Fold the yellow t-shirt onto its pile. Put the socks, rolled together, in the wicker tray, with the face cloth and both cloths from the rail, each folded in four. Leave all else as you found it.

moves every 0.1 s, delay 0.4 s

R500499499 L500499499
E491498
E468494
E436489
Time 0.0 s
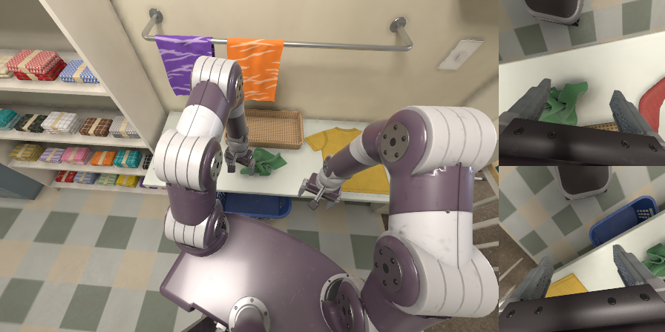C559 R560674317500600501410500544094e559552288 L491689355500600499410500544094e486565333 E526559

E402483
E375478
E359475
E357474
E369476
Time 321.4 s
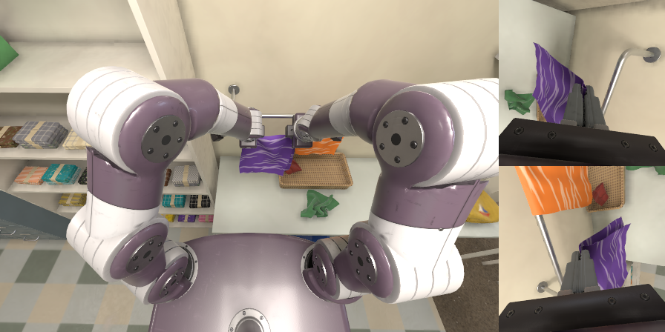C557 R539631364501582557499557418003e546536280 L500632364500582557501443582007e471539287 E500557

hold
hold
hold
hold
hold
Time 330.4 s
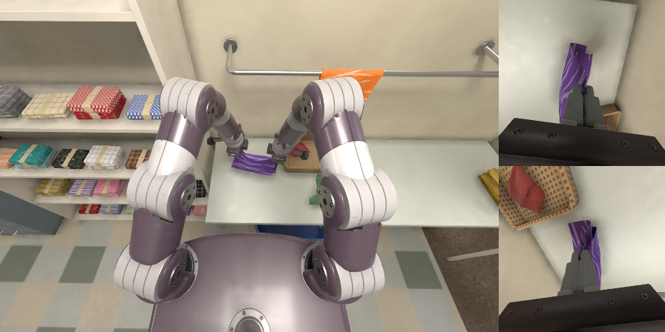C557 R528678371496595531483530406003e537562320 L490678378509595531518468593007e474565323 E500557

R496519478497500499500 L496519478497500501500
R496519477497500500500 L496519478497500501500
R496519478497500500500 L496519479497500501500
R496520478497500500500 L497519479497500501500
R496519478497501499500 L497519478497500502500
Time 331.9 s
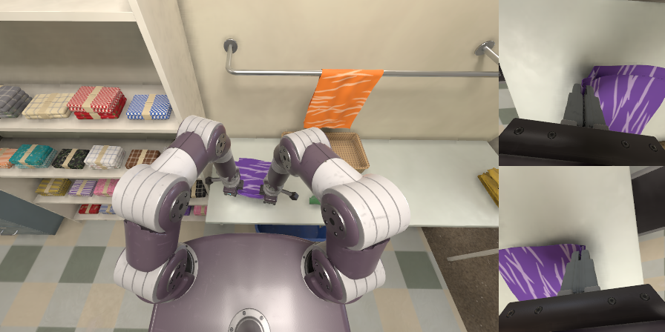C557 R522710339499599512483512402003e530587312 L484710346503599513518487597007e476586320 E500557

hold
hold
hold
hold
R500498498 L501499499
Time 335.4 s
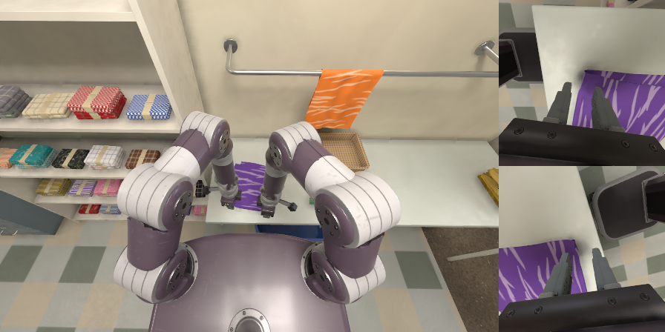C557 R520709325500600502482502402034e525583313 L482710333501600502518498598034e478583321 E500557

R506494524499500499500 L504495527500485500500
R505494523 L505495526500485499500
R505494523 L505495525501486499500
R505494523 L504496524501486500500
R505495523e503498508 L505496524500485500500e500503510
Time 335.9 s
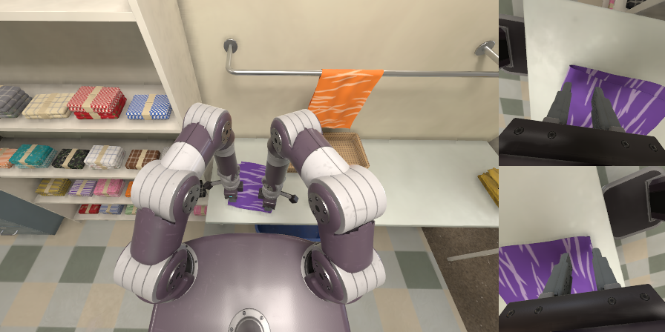C557 R522707333500600501482501402034e525581320 L483708342500600502501498600034e479582327 E500557

R505496522500500500500 L505497524500485499500
R505496522500500500497 L505498523501485499500
R505497520 L505498522501485500500
R505497520 L505498522500485500500
R506499520500500499500 L505499522501484499500
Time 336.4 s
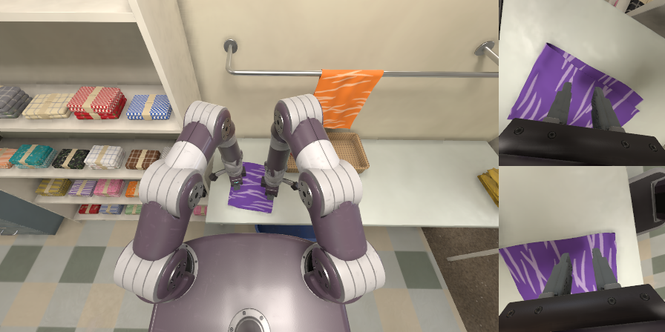C557 R525705345501600501482501402034e528579330 L486707355500600502474499596034e478584330 E500557

R506500519 L505500521502482499497
R506500518 L505500521502482499500
R506500518501500499500 L505500521501482499500
R506502517 L505501520502481498500
R505502517500500498500 L506502520502481498500
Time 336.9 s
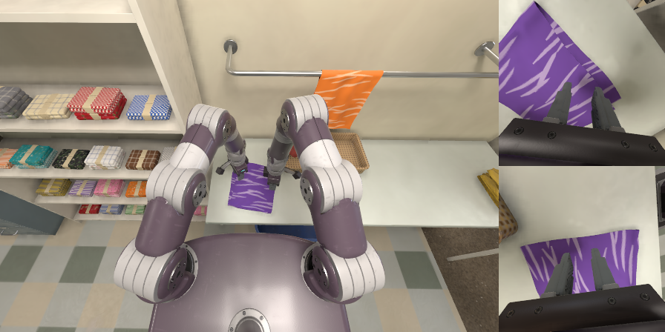C557 R528705355502600500482500402031e532581333 L488707368500600502447498585034e478588333 E500557

R505503517 L506503520502481499500
R506503517501500499500 L506503519502482499500
R506504516501500499500 L506504518502482498500
R505504516 L506504518502481498500
R505506515501500499500 L506505518502481499500
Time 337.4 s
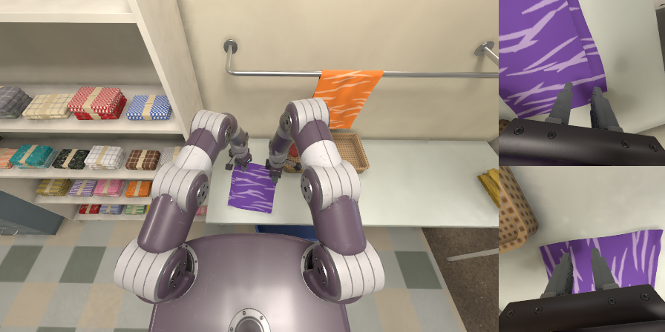C557 R531706365504600500482500402031e534585335 L491708379501600505421498561031e478595335 E500557

R506507515501500498500 L506505518501482499500
R506507515 L506506517501482498500
R505506513500500499500 L505506515502483498500
R503504507 L503504509502489499500
hold
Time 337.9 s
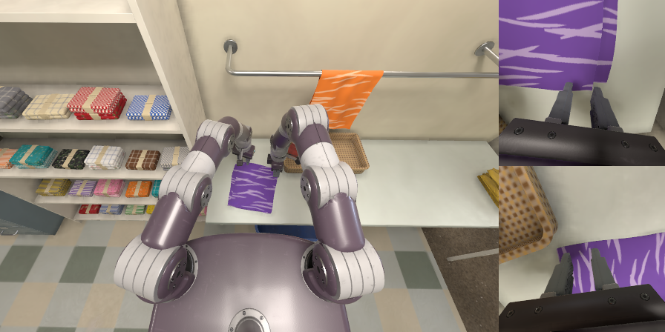C557 R534709374505600500482501402031e536591337 L495711389500600507405498531031e479604336 E500557

hold
hold
hold
R500506501500498500500 L498505498500501500500
R501514502500496501500 L496511496499502500500
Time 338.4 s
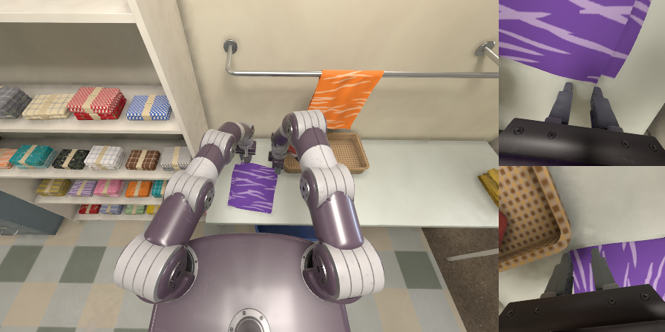C557 R536712378506600500482501402031e537597338 L496713395500600509401499511031e479614336 E500557

R501515502500495501500 L496512496499502501500
R501511501500496501500 L498509497499502500500
R500508500501497501500 L499507497
R500506499 L499505498
R500504499 L499504499
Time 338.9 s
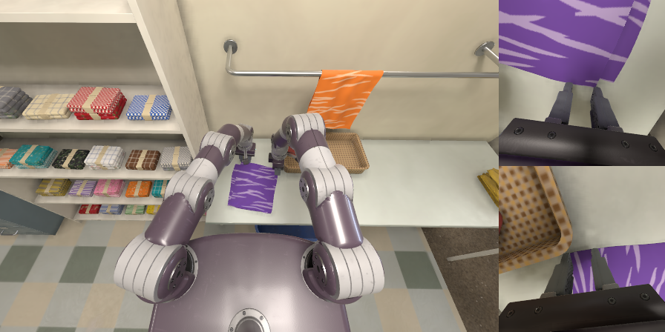C557 R536716379506600500486500401031e538600339 L495717394500600508401499513031e479616337 E500557

R500502499 L500502499
R500501499 L500501498
R500500499500500500492 L500500498500500500492
R499500498 L501500498
R499500497500500500490 L502500499500500500493
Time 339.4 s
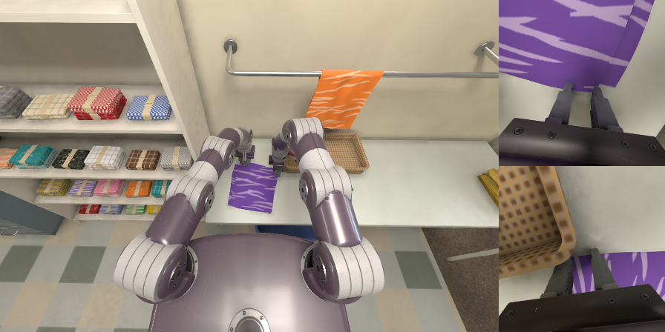C557 R536720380505600500490501401031e538604340 L495720394501600507401499514031e478621336 E500557

R500500496500500500496 L502500498
R500500495500500500492 L502500498500500500496
R500500495 L503500498
R500500496500500500497 L503500498500500500495
R500500496 L502500498
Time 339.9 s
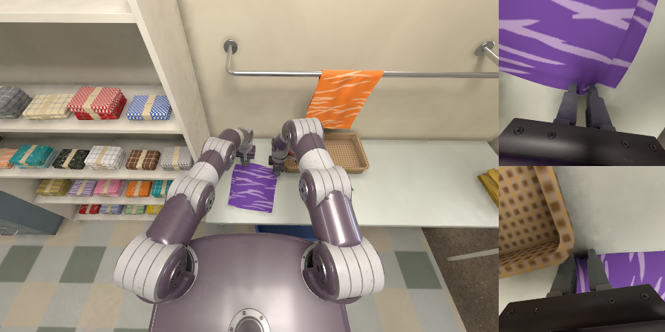C557 R536720379505600501490501401019e538605340 L496720394501600507401499514018e479622336 E500557

R500500495499500499497 L502500498501500500497
R499500495 L502500498
R499500496 L502500498
R500500497
R500500497 L501500499
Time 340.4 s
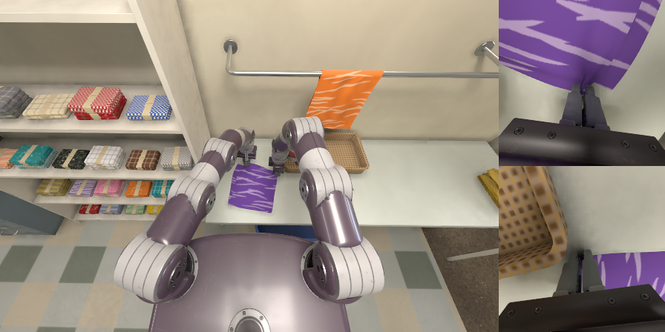C557 R536720378504600501489501401008e538604340 L497720394501600507401499514006e479622336 E500557

hold
R500499499 L500499498
R500496499 L500496498
R500492498 L500492497
R499487497 L500486497
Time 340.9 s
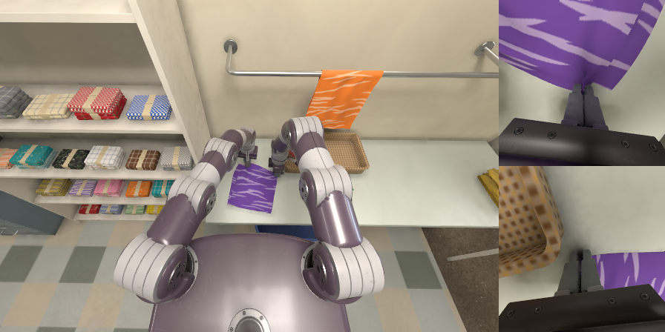C557 R536720376505600500490501401008e538603340 L498720394500600508401499514006e480622336 E500557

R499484496 L499484496
R499489496 L499489496
hold
hold
R500499500
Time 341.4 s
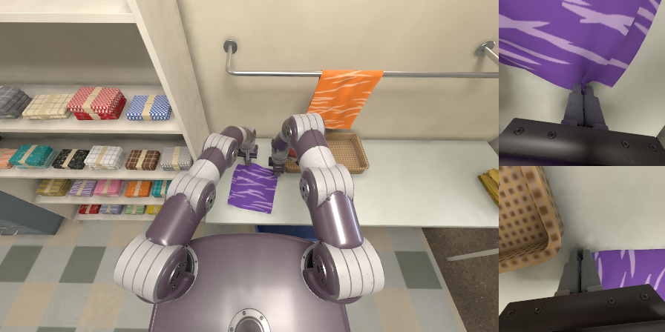C557 R536716375505600500490501401008e538600339 L498717393501600508401499514006e480617336 E500557

hold
hold
hold
R499490497502500500500 L498487496501500500500
R498481494504500500500 L497475493503499500500
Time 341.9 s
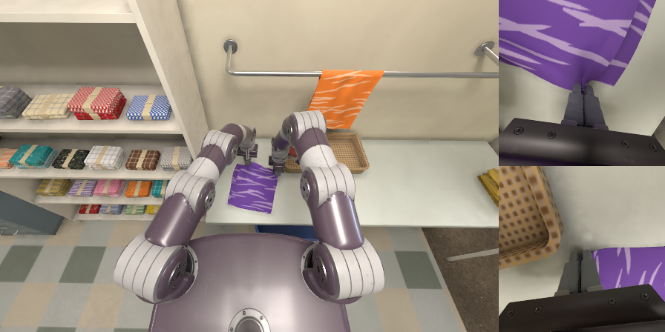C557 R536715375505600500490500401008e537598338 L498715392500600508401499514006e481614336 E500557

R497476492504499500500 L497470491504499500500
R497477492504499500500 L497472489504499500500
R497478492504499500500 L496473488503499500500
R496480491503499500500 L495474489503499500500
R496480490502499500500 L495476488502499500500
R496480489501498500500 L495478486501499500500
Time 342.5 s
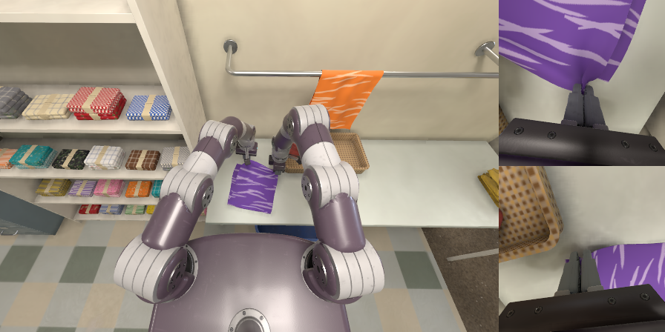C557 R535709373505600504490505401008e537590337 L497708390500599512401499514006e481602335 E500557

R495481488501498500500 L494478485501498500500
R495481487501498500500 L493479483
R494482486501498501500 L493479483500498500500
R494482485501498501500 L493480482500498500500
R493483485501498500500 L492481481501498500500
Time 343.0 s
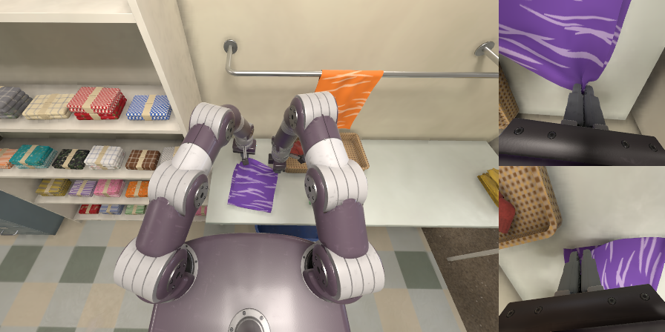C557 R533698369505599510492510401008e536578332 L495695384501599517401499512006e480585331 E500557

R493483484501498500500 L491483480501498500500
R492484482501498500500 L491484479500498500500
R493486483501498500500 L491485480500498500500
R496491489 L494491486
hold
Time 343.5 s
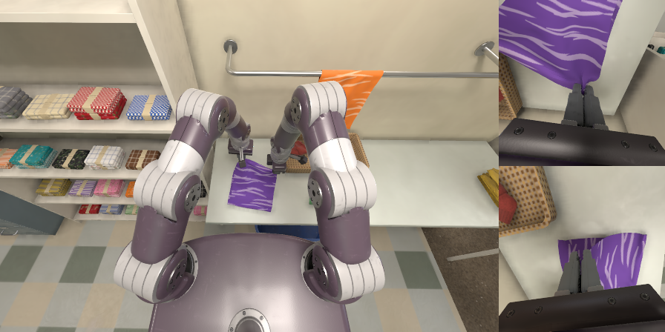C557 R530688362504599513496513401008e534568326 L492684376500598519400499509006e478572325 E500557

R500500499
hold
L500499499
hold
L500498498
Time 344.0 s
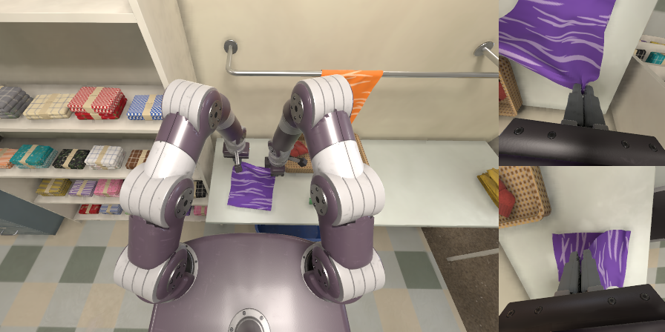C557 R528682357503599514498514401008e533562321 L489679368500598520400499506006e476564321 E500557

R500499498 L499498498
hold
hold
hold
hold
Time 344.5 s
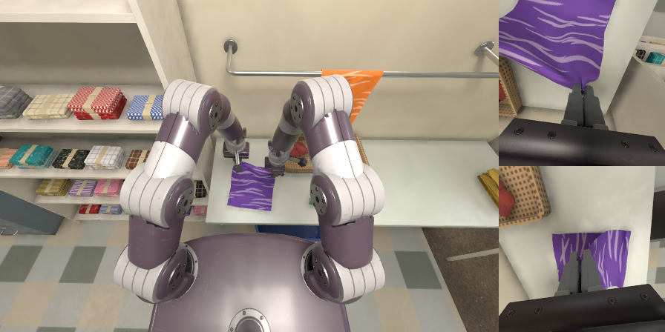C557 R528683357503599514498514401008e533562321 L489679368500598519400499506006e476564320 E500557

hold
R500507507499501500500 L502508509
R501515515 L504516518499501500500
R502520518498501500500 L504521522499502500500
R501519518498501500500 L504521521499502500500
R501519515498501500500 L504521519
R502518514498501500500 L503521517500502500500
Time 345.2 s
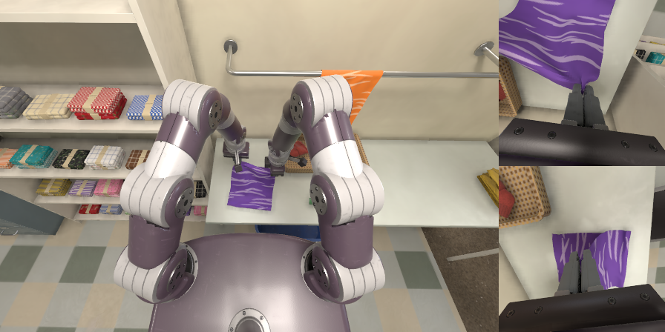C557 R528684358503599513498514401008e533563323 L489680370500598519400499506006e476565322 E500557

R502519512498501501500 L503521515500502500500
R501519512499502501500 L503522514499502500500
R501520512499502500500 L503524513
R502521511498502500500 L502526513499501500500
R502522510498501500500 L502526512498502500500
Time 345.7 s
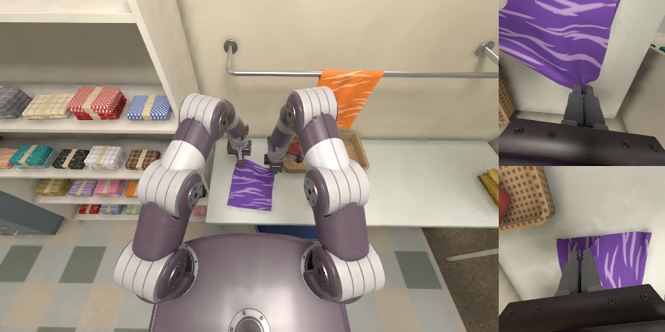C557 R529695367504600509496509400008e533575330 L491691380500599517400499509006e477579329 E500557

R502522509499501500500 L502526510498502500500
R501520507499502500500 L501523508499502500500
R501517504498502500500 L501520505499501500500
R500513502 L501516503499501500500
R500511501 L500513500499500500490
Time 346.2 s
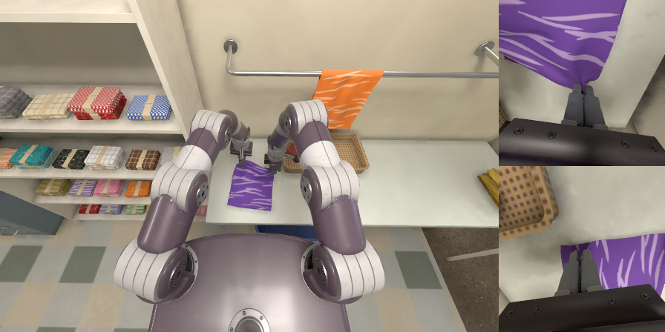C557 R530706373503600504493504400008e534588336 L492705388500599513401499512006e478596335 E500557

R500509500500500500500 L500510500499500500500
R500507499 L500508500499500500500
R500505500 L500506500499500500500
R500504500500500500508 L499505499499500500513
R500501502 L497502499499500500500
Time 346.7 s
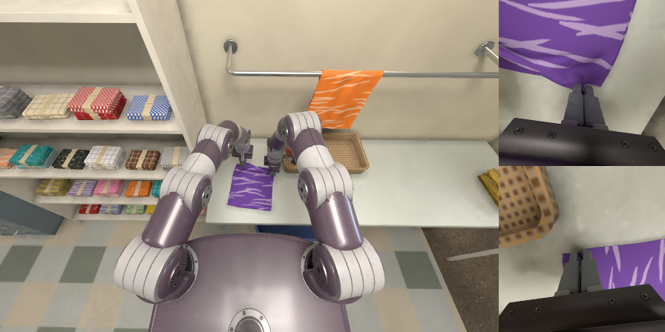C557 R530715376503600501491501400008e534598338 L493715391500600510401499515002e478610337 E500557

R500499504500500500515 L495500499500500500507
R500499504 L494498500
R500499503500500500522 L495498500500500500507
R501499503 L495499500
R501499504500500500507 L496499499500500500507
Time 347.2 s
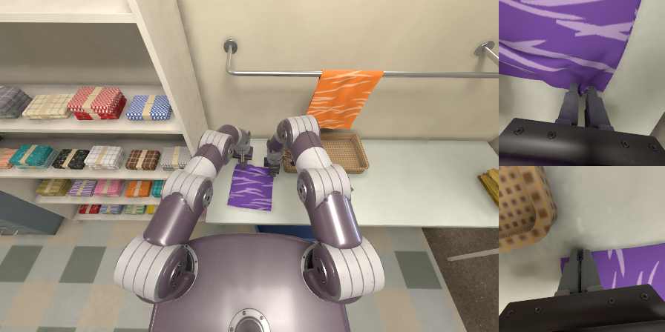C557 R530719376503600500491501400008e535602339 L492719391500600507401499515015e478615337 E500557

R500499503 L496499499
R500499502 L496499499
L497499499
R500498500 L499498499
R500493500 L500493499
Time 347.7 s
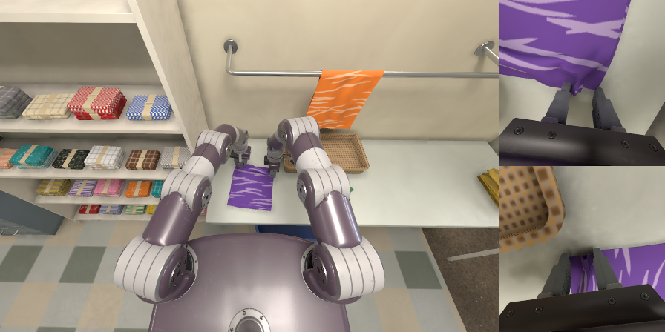C557 R530718379503600500491500400037e535603339 L490719392500600507401499515036e476615337 E500557

R500487499 L500487498
R500480499 L500479498
R500476499 L500476498
R500483499 L500483499
hold
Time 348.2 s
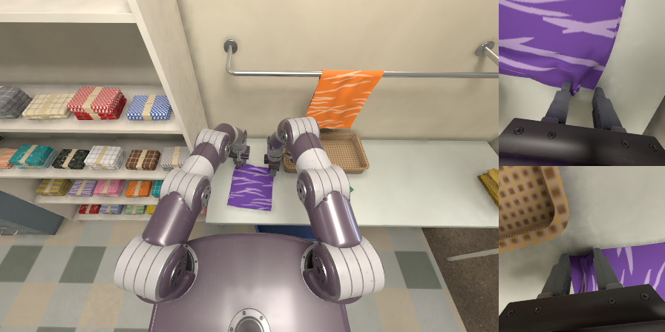C557 R531718380503600500491500400037e535603339 L489718392500600507401499515036e476613337 E500557

hold
hold
hold
hold
R498501492500499502496 L507502497499500500494
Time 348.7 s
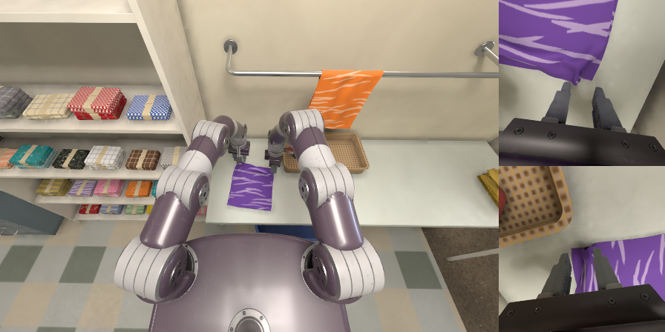C557 R531710380503600500491501400037e535596338 L489710392500600508401499515036e476606338 E500557

R496504485500498503492 L514506496498500500491
R496507483 L516508496
R497509485500499501500 L513508496
R498510491500500501500 L508509496
R498510496500500501496 L503508498501500500496
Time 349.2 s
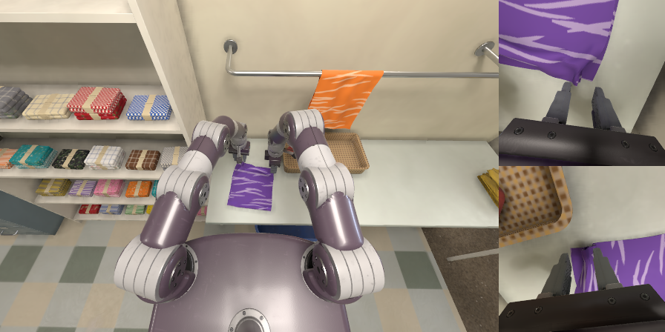C557 R530710379502600500491500400033e536596338 L490711391500600507401499515030e476607337 E500557

R499509498 L501509499
R500508498 L501508499500500499496
R500507498 L502507498
R499506498 L502505499
R499504499 L501504499
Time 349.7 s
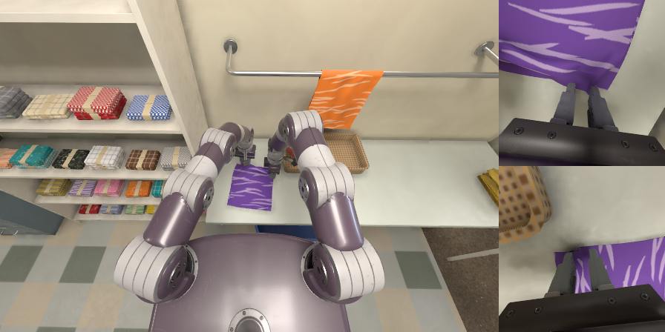C557 R529715373500600500493500400025e535597338 L496716390500600506401499515023e479613336 E500557

R500502499 L500503499
hold
R500500499500500500505 L499499498500500500505
R500499500 L498499498
R500499501500500500508 L497499499500500500505
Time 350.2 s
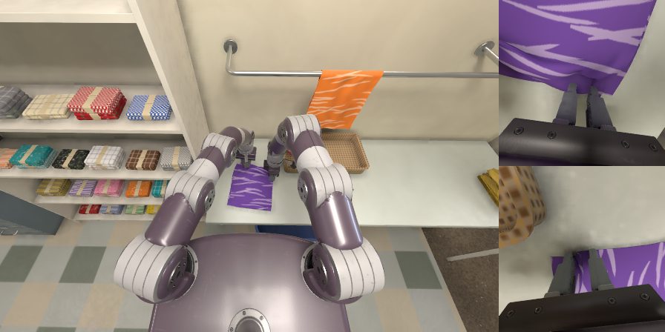C557 R529719373499600500493500400025e535601338 L497719390500600505401500515019e480617336 E500557

R500499503 L497499500
R500499503500500500506 L497499500501500500505
R500499503 L497499499
R500499503500500500505 L496499499500500500505
R500499502 L496498499
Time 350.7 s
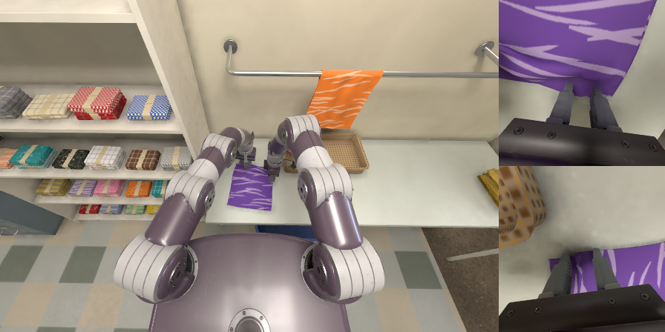C557 R529719373499600500493500400035e535601338 L496720390500600505401500515029e479618336 E500557

R500499502500500499506 L497499499500500500504
R500499502 L498499499
R500500502 L498499499
L498498499
R500498499 L499498499
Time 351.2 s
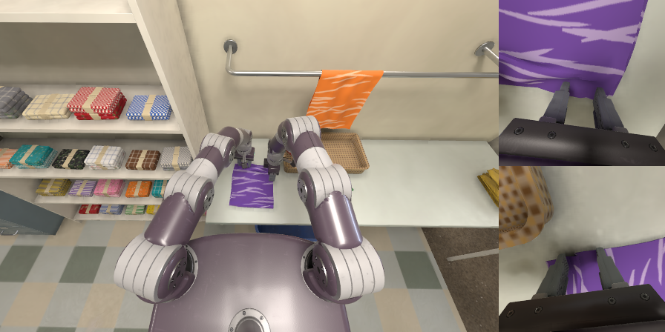C557 R529719375499600500493500400046e535602339 L494720390500600506401500515039e478617336 E500557

R500493499 L500493499
R500487499 L500487498
R500480499 L500480498
R500477499 L499476498
R500484498 L499483499
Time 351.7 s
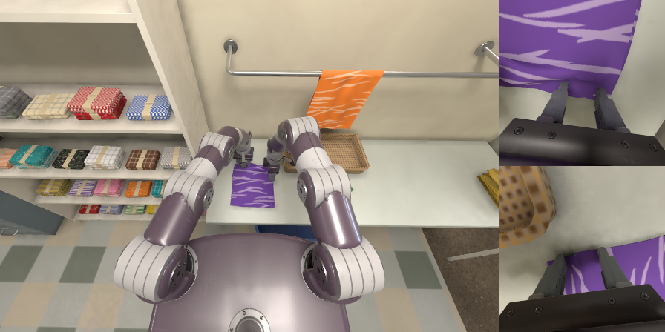C557 R529719376500600500493500400052e535603339 L494720391500600506401500515043e478617337 E500557

R500493498500500500500
L500499499
L500499499
hold
hold
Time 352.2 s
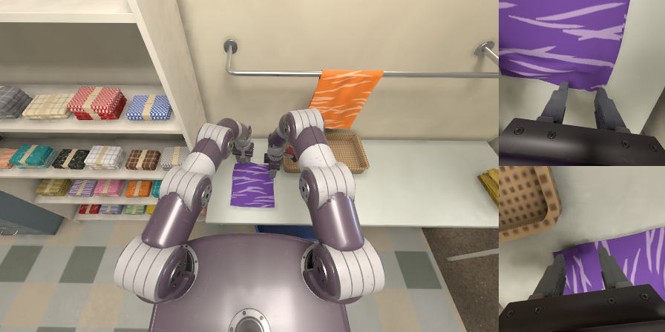C557 R529711376500600500493500400052e535595338 L494711391500600506401500515043e478608337 E500557

R500499499
R500499500
hold
hold
hold
R504495498500496500497 L500496489500499499497
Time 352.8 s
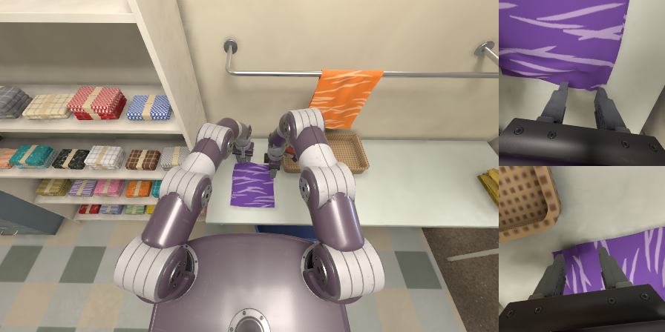C557 R529711376500600500493500400052e535595338 L494711391500600506401499515043e478608337 E500557

R509491498500491500500 L500493480499499498500
R511489498500489500500 L501491476499499498500
R510489497500488500496 L501493475499499498500
R509490498500488500500 L501494475499499498500
R509491498500489500500 L501495476498499497496
R508492498500489500500 L501496476498498497500
